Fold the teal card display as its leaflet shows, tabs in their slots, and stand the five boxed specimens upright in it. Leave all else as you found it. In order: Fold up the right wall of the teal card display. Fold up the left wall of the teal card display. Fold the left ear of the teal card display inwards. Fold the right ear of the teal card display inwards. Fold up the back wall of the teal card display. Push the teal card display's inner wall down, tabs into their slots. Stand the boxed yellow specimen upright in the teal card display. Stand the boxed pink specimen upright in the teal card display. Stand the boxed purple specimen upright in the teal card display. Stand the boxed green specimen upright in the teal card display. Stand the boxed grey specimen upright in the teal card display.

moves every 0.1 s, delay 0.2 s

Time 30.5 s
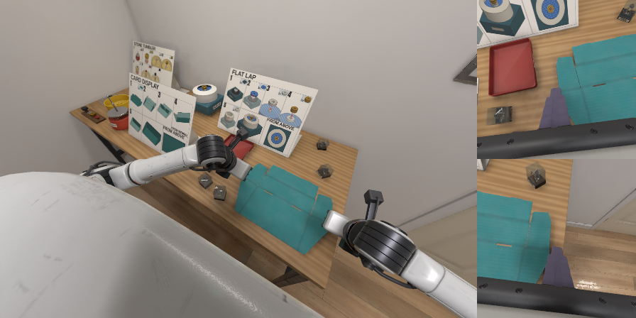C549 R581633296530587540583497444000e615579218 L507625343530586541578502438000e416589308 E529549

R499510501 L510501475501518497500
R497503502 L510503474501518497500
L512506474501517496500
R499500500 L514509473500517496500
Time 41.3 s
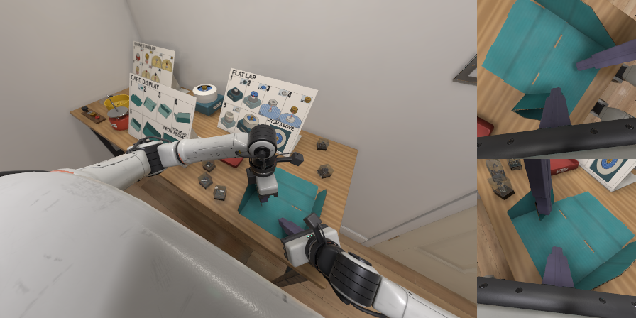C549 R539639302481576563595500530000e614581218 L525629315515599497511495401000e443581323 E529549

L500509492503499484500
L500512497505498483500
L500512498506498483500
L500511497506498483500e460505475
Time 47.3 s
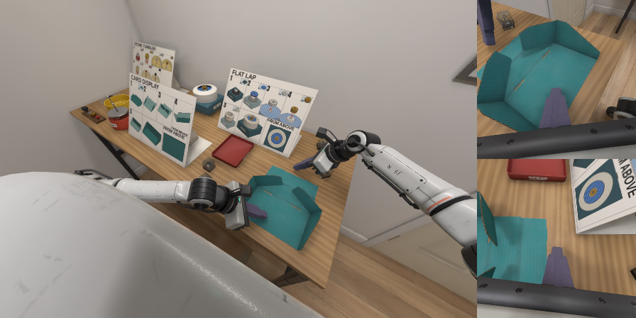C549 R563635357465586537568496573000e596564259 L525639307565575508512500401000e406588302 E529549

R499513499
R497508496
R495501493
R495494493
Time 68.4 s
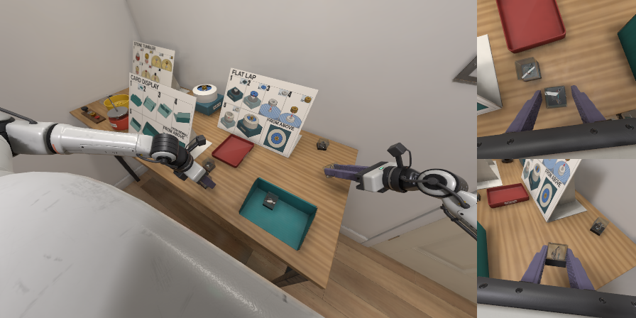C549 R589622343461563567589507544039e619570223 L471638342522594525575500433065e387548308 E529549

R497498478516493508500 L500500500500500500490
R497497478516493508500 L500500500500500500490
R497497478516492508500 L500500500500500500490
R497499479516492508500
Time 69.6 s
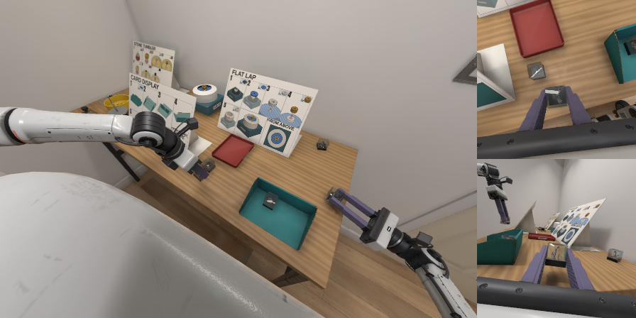C549 R587630322434488574574500567039e596599220 L469617340523594526575500433039e382539302 E529549

hold
hold
hold
hold
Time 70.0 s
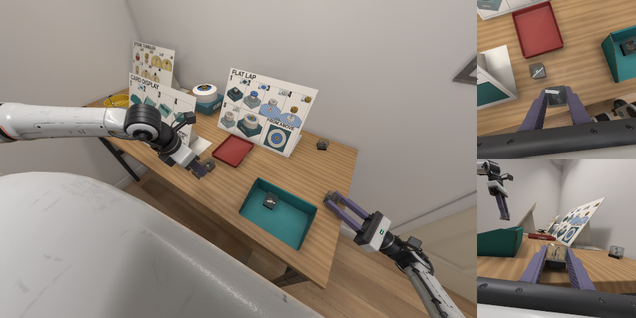C549 R586633322434488574574500567063e595598222 L468616339522594525575500433039e382539302 E529549

hold
R501501501496500496500
R501501501491500491500
R500500500488500489500
R499500500487500489500
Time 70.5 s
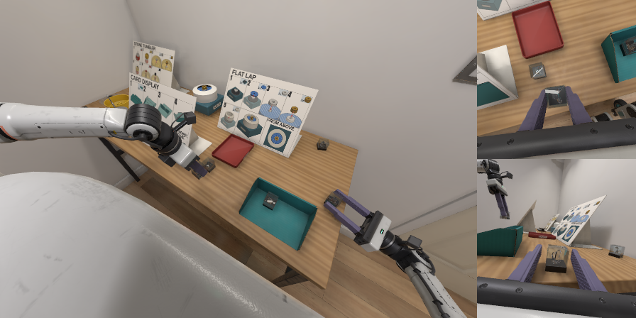C549 R586634322434491574574500567064e596598220 L468616339522594525575500433039e382539302 E529549

R500500500487500489500
R501499499488500489500
R501499499488500489500
R500500499488500488500
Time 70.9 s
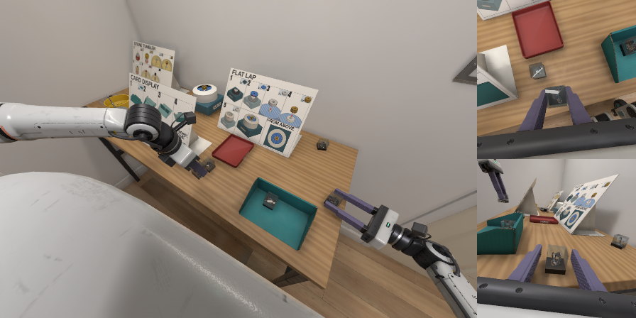C549 R586634322435520573574501567064e606593207 L468616339522594525575500433039e382539302 E529549

R501499499488499488500
R502499499487499489500
R502499499487500489500
R501499498488500489500
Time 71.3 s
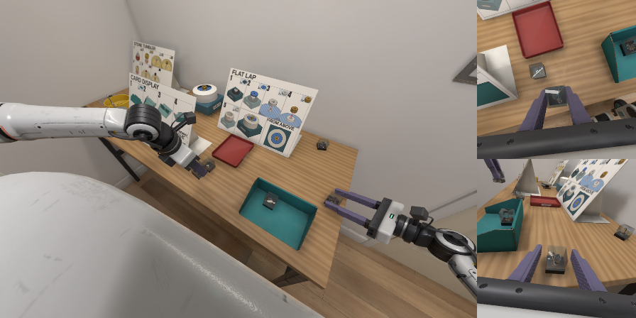C549 R586634322439542568574500567064e613585205 L468616339522594525575500433039e382539302 E529549

R501499498488500489500
R502499498487500489500
R502499498487500489500e508478517
R502498498487500489500
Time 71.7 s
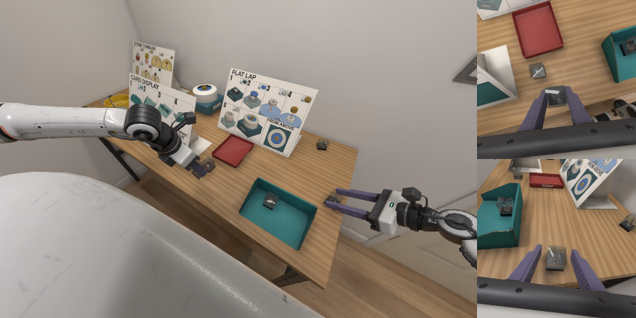C549 R587633321448563558574500567064e619576209 L468616340522594525575500433039e382539302 E529549

R503498497487500489500
R503498497488500489500
R502498498492500492500
hold
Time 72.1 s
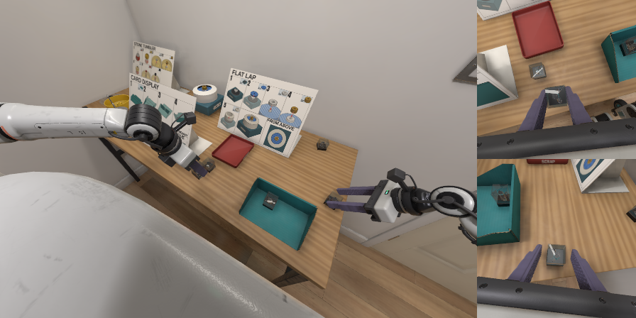C549 R588633320461581543574501567064e622567217 L468616340522594525575500433039e382539302 E529549

R500500500
hold
L501500500
R499504501500499500500 L515500498500499500500
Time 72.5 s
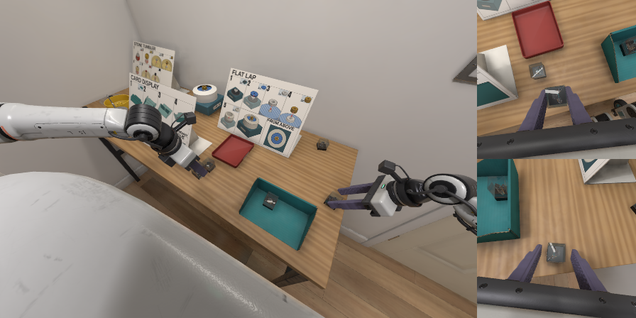C549 R589632320467587537575500567064e621565221 L468616339522594525575500433039e382539302 E529549

R498510502500497500500 L534499495500498500500
R497513502500496500500 L544499491500498500500e534526537
R498513502500497500460 L544500487501497500500
R499508501500498500460 L542499484501497500500
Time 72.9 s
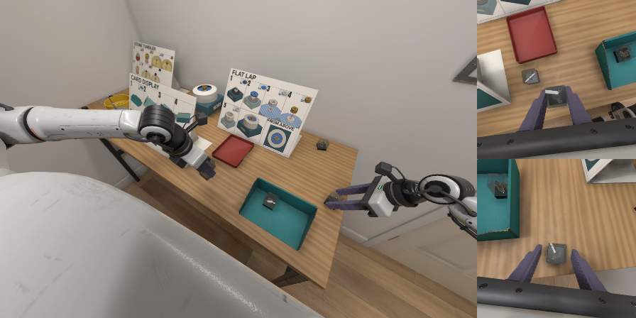C549 R588635320465587536572500569064e621566222 L478616338522594526576500435039e387545308 E529549

R499503500500499500460 L540499480500498499500
R500500500500500500460 L538499477500498499500
R500500500500500500490 L537500473500498500500
R500500500500500500490 L535500470500498500500
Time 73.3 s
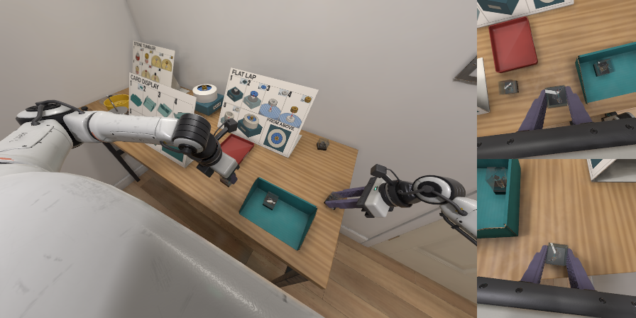C549 R587637321465587535571500571039e620568223 L499616328521594527579500438039e411558325 E529549

R500500500500500500490 L533500469500497500500e553515513
L532500470500497500500
L532499471499498500500
L535501473499497499500e554502503
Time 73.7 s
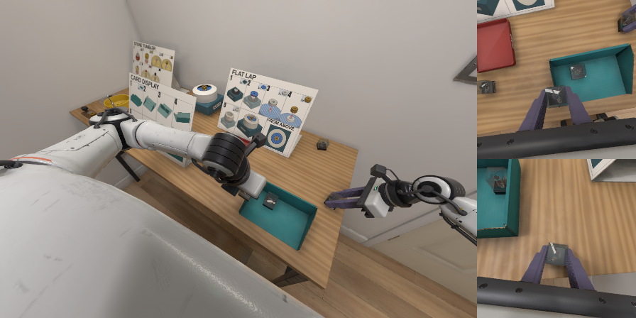C549 R587638321465587535571500571039e620568223 L512616317520594528581500441039e429564330 E529549

R500499500 L537505476500497499500e555487504
R502483498 L531514482500498500500e542492500
R505463496 L520526489e521507495
R506452495 L509535494
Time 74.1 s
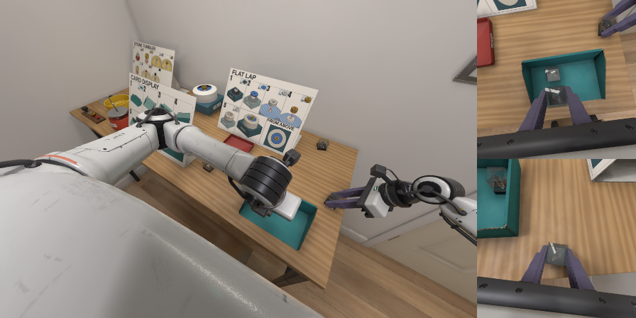C549 R587637320465587535571500571039e619568223 L527618305519594529583501445039e453564332 E529549

R505452494 L503539498
R504469496 L500533499
R501489499 L499523500500500500514
R500499500 L500512500500500500511
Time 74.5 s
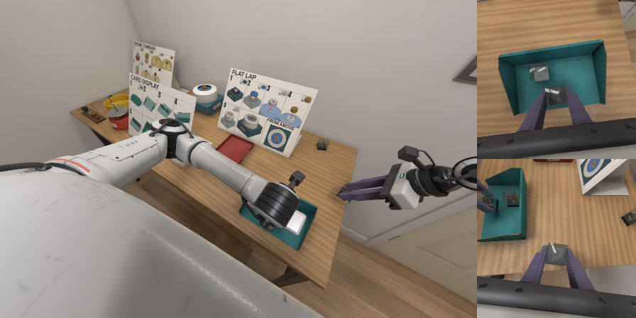C549 R590616318465587535571500571039e624559220 L531634303518594529584500445039e458571328 E529549

L500504500
hold
hold
hold
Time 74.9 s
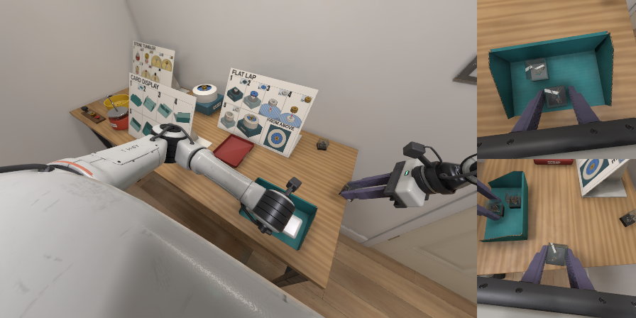C549 R590616318465587535571500571039e624559220 L531637303518594529584500445050e458572328 E529549

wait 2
R481500490500498500500 L500479500
R462499480500496500500 L500460501
R456499477500495500500 L499458505500501500500
R456499477500494500500 L499466513501503499500
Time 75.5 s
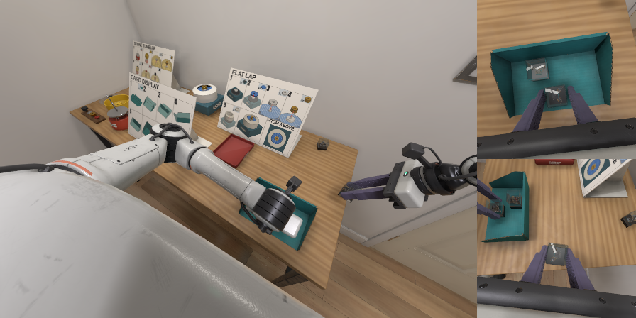C549 R587616316464587535570500572039e624559219 L531634303519594529584500445050e458571328 E529549

R456499477500494501500 L499479527502507498500
R456499477499494501500 L498490539502511498503
R456499478499494500500 L497496545502513497500e459482506
R456500478500494500500 L497498547503513497500
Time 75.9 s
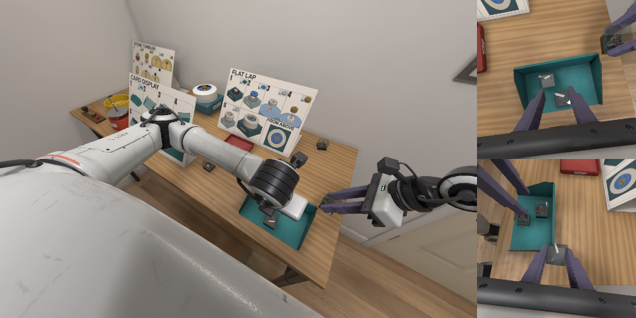C549 R567616306462587532564499577039e624560216 L531619309522593529580500441050e454563332 E529549

R461504479500494501500e497504506 L497498547503513497500
R467510482500495501500 L498497546503513497500
R477520488 L497497546503513497500
R487531493 L497498546503513497500
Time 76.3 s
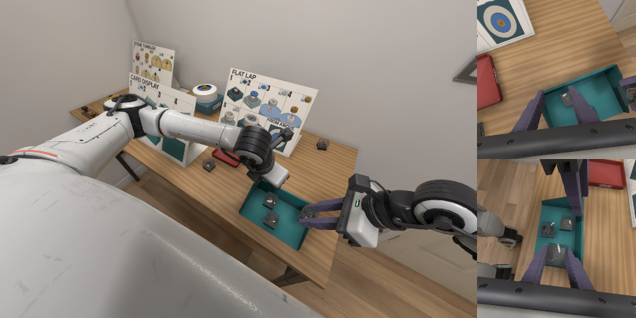C549 R548616296459587528557500582039e623562219 L530618330531591527567499426053e437557334 E529549

R495535497 L497498546503513496500
R499535499 L497497543503512496503
R500527500 L498498526502507498500
R500518500500500500514 L500499508
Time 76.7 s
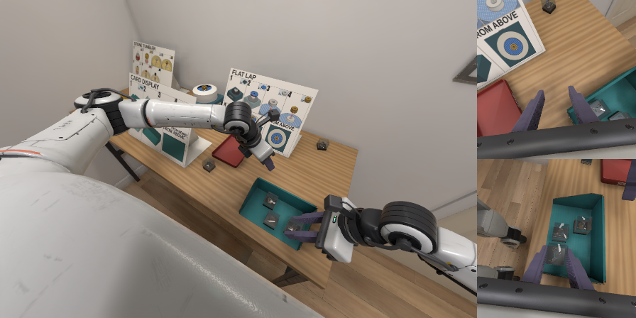C549 R541630293458586527555500584039e620570219 L528616353542588523549499413053e425553332 E529549

R501508500500500500508
R500502500 L500500500
R500500500
hold
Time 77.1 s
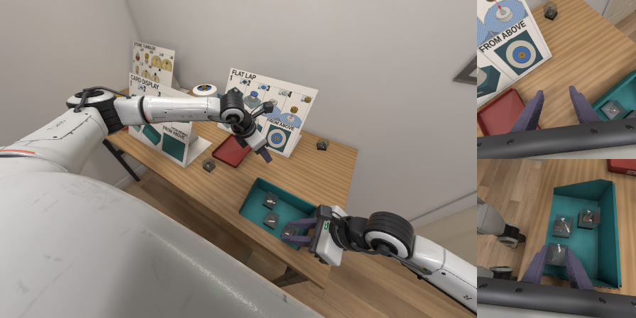C549 R541637293458586527555500584039e619572218 L528616357544587522545500411056e424553332 E529549

hold
hold
hold
R500478500
R502456501
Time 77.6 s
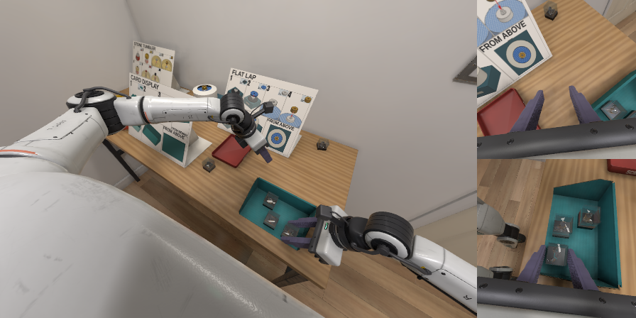C549 R541637293458586527555500584047e619572218 L528616357544587522545500411056e424553332 E529549

R509456504500503499500
R519468506500507500503
R532483511501512500500e509485486
R542494515501516500500
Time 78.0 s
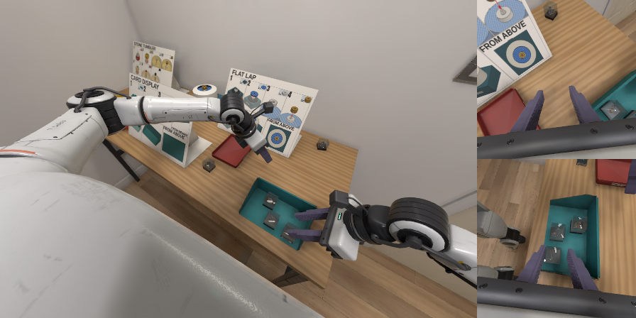C549 R546620294460587530559500580047e622565218 L528616357544587522545500411056e425553332 E529549

R546499517501518501500
R548500516501518500500
R549499516501518500500
R548499516501518500504
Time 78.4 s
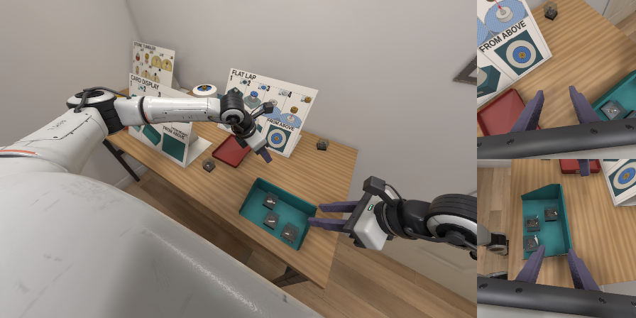C549 R565619301469586540578499562050e625561209 L528616357544587522545500411056e424553332 E529549

R548499516501518500500
R548499516501518500500
R548499516501518500500
R549499515501519499503
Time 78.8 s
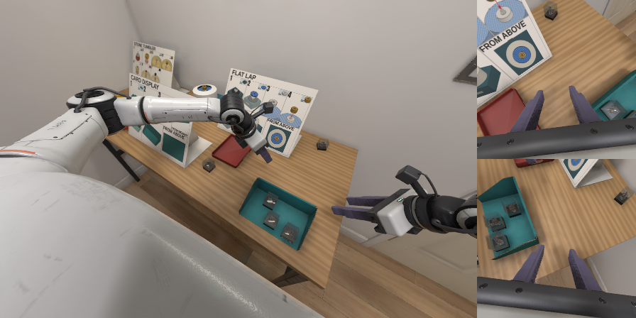C549 R584618307479585548591499542054e626560205 L528616357544587522545500411056e424553332 E529549

R549499515501519499500
R548499515501518500500e501496504
R548499515501518500500
R548499514501518499500
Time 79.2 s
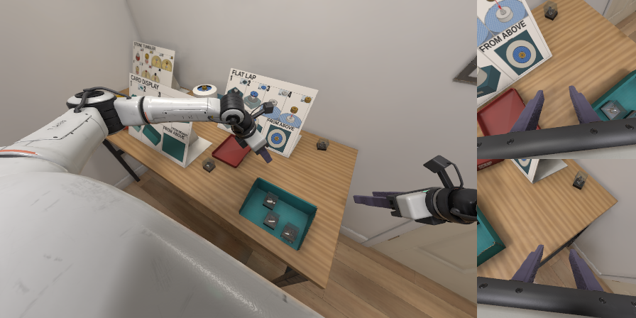C549 R609618315495585553599499511057e627558205 L528616357543587522545500411056e424553332 E529549

R548499514501518499500
R548499514501519500504
R549499514501519500500
R548499514501518499506
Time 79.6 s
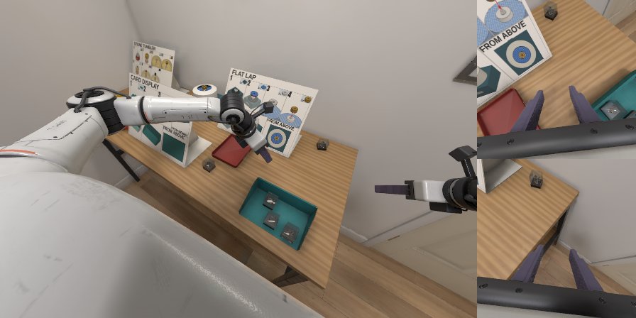C549 R628617320508584553599499487057e626558208 L528616357544587522545500411056e424553332 E529549

R548499514501518499500
R549498513501518499500
R549499513501518499500
R545499512501517499500
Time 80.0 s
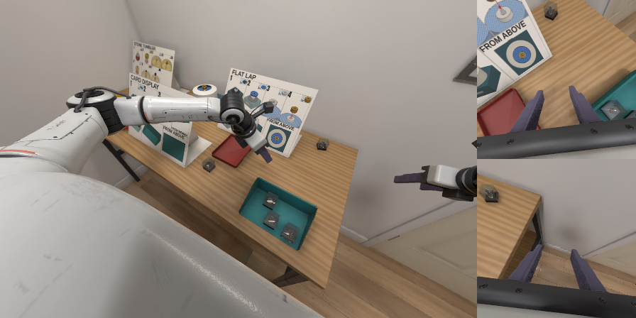C549 R649617326522584550591500460063e625559217 L528616357543587522545500411056e424553332 E529549

R526499507501511499500
R508499503
R501500500
R500500500
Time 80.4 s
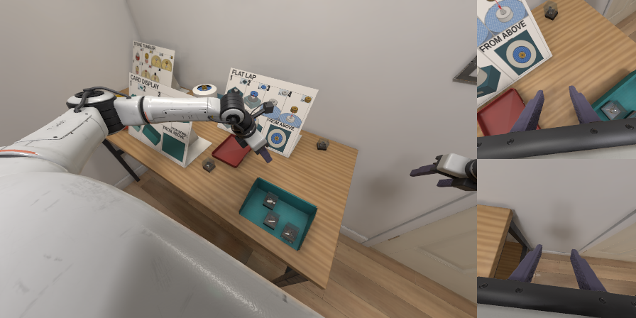C549 R664616330532583545582500442063e621558227 L528616357543587522545500411056e424553332 E529549

hold
B500500508
B500500523
R499500501 B500500539
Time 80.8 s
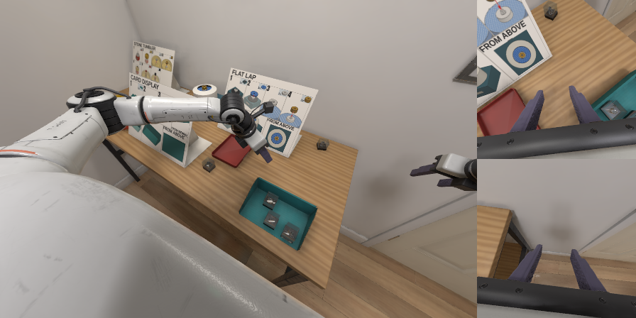C549 R665616330533583546582500442063e621558227 L528616357544587522545500411056e425553332 E529549

R498499502 L498500501 B500500551
B500500560
R499500501 L499500500 B500500566
B500500568
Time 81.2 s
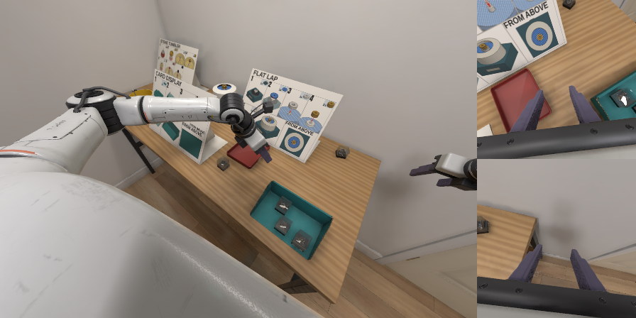C549 R664616330532583546582500442063e622558224 L528616357543587522546500411056e427553333 E529549

B500500565
B500500557
B500500547
R501500499 B500500533
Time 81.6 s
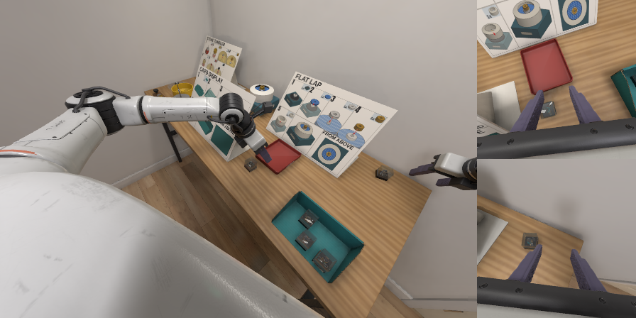C549 R664617331533583545582500442063e622558225 L528616357544587522545500411056e427553333 E529549

R501500499 L501500499 B500500518
R502500498
L502500500
hold
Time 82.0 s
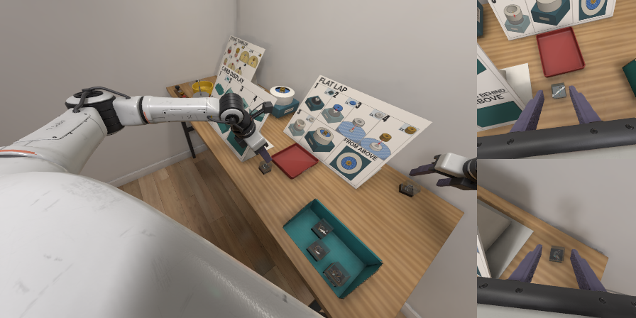C549 R664616330533583545582499442063e621558227 L528616357544587522545500411056e424553332 E529549

L500500500
hold
hold
hold
E492499
